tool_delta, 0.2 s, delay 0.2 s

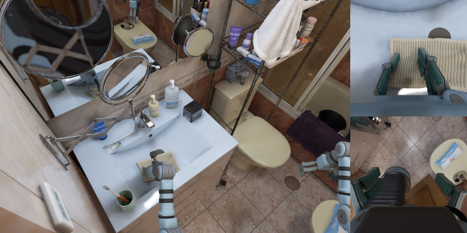R 677 948 408, 0 100 0, 99 0 -14, 120. L -97 1017 465, -36 81 46, 88 14 46, 45. Camera 1835, 2 79 61, 100 -3 0

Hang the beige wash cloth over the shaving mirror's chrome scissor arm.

R501499500500500500500 L497497504491500494481
